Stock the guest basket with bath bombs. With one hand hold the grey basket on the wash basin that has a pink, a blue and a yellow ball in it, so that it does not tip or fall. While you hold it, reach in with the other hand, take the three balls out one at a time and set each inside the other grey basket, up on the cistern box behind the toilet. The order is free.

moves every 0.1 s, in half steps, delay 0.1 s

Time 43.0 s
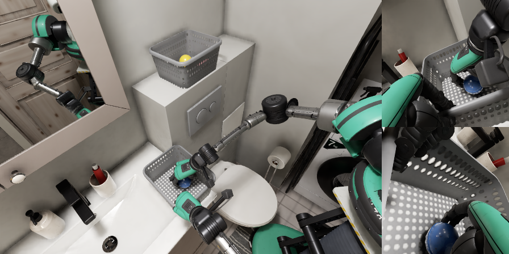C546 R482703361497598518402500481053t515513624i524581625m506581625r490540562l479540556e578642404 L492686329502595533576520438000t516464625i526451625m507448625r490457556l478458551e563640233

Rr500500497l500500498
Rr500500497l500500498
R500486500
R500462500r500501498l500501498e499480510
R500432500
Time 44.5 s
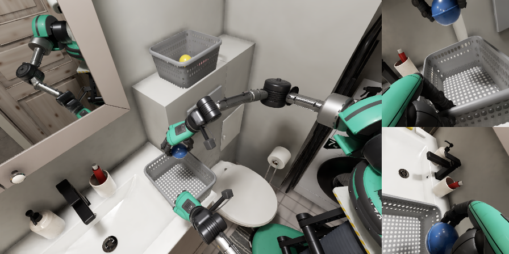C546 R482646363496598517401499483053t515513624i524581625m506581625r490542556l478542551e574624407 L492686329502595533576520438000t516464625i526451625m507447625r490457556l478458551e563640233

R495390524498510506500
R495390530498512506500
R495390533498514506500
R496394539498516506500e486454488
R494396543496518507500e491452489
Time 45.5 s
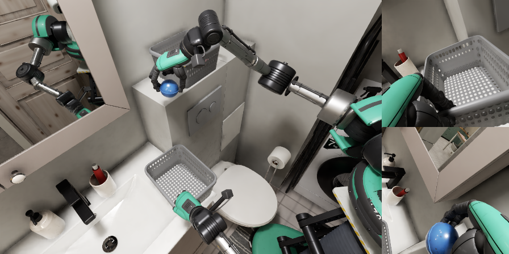C546 R479592385488599512402487512053t515513624i524581625m506581625r490542556l478542551e569603402 L492686329502595533576520438000t516464625i526451625m507447625r490457556l478458551e563640233

R510430586498520509500
R516444594496520510500
R521458601496520510500
R524472606498518509500e526486525
R529486607498516506500t499515498m501492498e530492529
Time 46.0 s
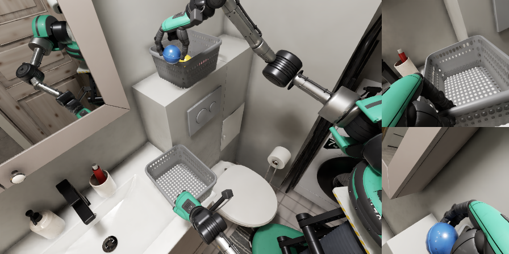C546 R483577409483598511407480530053t515513624i524581625m506581625r490542556l478542551e571595402 L492686329502595533576520438000t516464625i526451625m507447625r490457556l478458551e563640233

R533496608498514506500 Lt504482493i495510496m499504497
R534508607498512506500
R534512598499510504500
R530512584499508504500
R523510565500508503500
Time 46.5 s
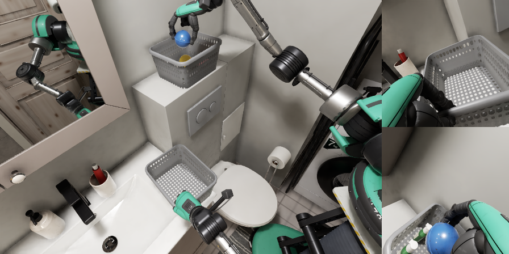C546 R491578436480597511412477541053t514513624i524581625m507581625r490542556l478542551e579596410 L492686329502595533576520438000t515464624i526451625m506447625r490457556l478458551e563640233

R516506546500506503500t502515499i499492500
R509502526
R504500511
hold
hold
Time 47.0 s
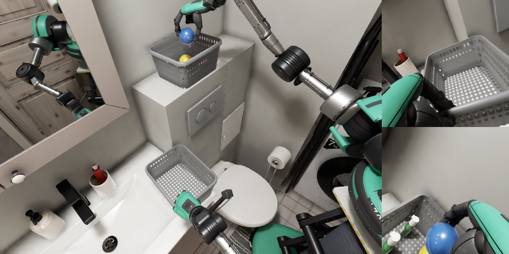C546 R493579445478597511413476544053t515512625i524580626m507581625r490542556l478542551e582597413 L492686329502594533576520438000t515464624i526451625m506447625r490457556l478458551e563640233

hold
hold
R504498498
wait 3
R498524499501500493500
R496550499500500484500
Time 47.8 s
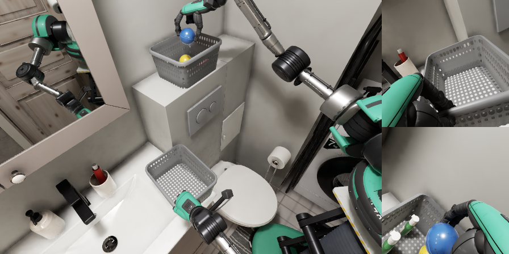C546 R494579445478597511414476544053t515512625i524580626m507581625r490542556l478542551e583598413 L492686329502595533576520438000t515464624i526451625m506447625r490457556l478458551e563640233

R493572499500502479500t502516498m499493499
R491580498500502479500
R493586499500500479500e499520504
R496586499500500479500e502522504
R498574499499500483500e503520505
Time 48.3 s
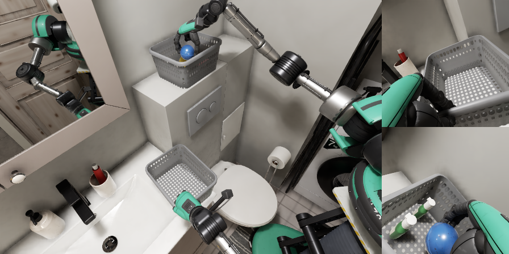C546 R492598445495599511411491544053t516513625i524581626m506581625r490542556l478542551e582603414 L492686329502594533576520438000t515464624i526451625m506447625r490457556l478458551e563640233

R498560499499500489500
R500540500501500493500
R501526498501500496500
R501510498
hold
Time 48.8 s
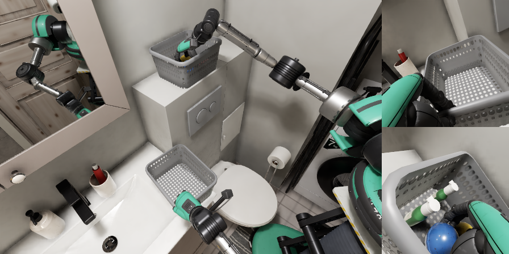C546 R492613445506599512410500545053t516513625i524581626m506581625r490542556l478542551e583607415 L492686329502595533576520438000t515464624i526451625m506447625r490457556l478458551e563640233

hold
R501498498
R501502498
R500506500t500515498
R502508501
R503508500
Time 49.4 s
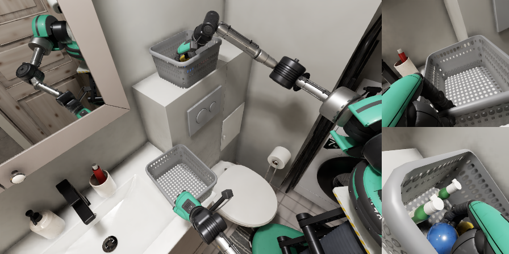C546 R492614445505599512410500544053t516513625i524581626m506581625r490542556l478542551e583607415 L492686329502594533576520438000t515464624i526451625m506447625r490457556l478458551e563640233

R500498500
hold
hold
hold
R503498500
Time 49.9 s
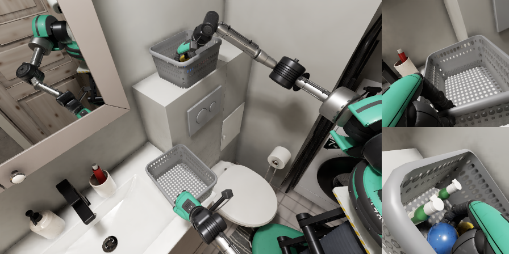C546 R492614445505599512410500544053t515513624i524581626m506581625r490542556l478542551e583607415 L492686329502594533576520438000t515464624i525451625m506447625r490457556l478458551e563640233

hold
Rt500510499i499495499m500495499
Rt500502500i500499500m500499500
Rt500499500i500501500m500501500
Rt500499500i500501500m500502500
Rt500498500i500502500m500502500
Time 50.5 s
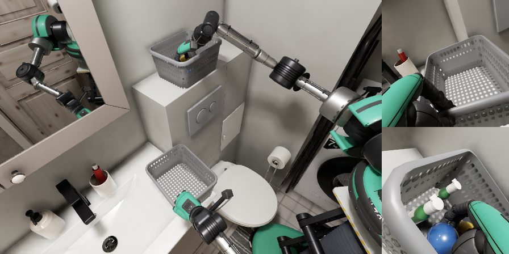C546 R492614445505599512410500544055t515512624i524582626m506582626r490542556l478542551e583607415 L492686329502594533576520438000t515464624i525451625m506447625r490457556l478458551e563640233

Rt500498500i500503500m500502500
Rt500493500i500507500m500506500r500499502l500499501
Rt500493500m500507500r500497503l500500503
Rm500505500r500498506l500499504
hold
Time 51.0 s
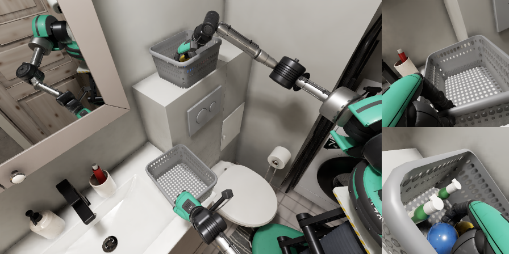C546 R492614445505599512410500544070t515504624i524589626m506589626r490540559l478541553e583607415 L492686329502594533576520438000t515464624i525451625m506447625r490457556l478458551e563640233

R501492498r500500503l501498505
R500466500r500500502l501498503
R500436500r500500502l501499503
R501408498503500508500r500500502
R507396498507498517500r500500502
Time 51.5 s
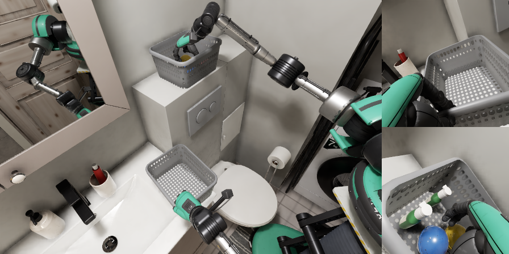C546 R492605445505599512410499544072t515503624i524590626m506590626r490540564l479539558e580604413 L492686329502595533576520438000t515464624i525451625m506447625r490457556l478458551e563640233

R514396496509498526500r500500502l500500501
R526404491511496530500
R551420478509498526500
R568436464506498518500
R569452460504498511500e544506528
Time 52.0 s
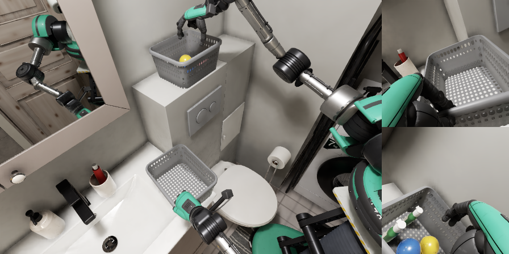C546 R499581442483597519413476542072t515503624i524590626m506590626r490540566l479539560e585600415 L492686329502594533576520438000t515464624i525451625m506447625r490457556l478458551e563640233

R561464463e538498520
R546476471502500501500e522498511
R529486482500500500500e513498506
R512494492e504502501
hold
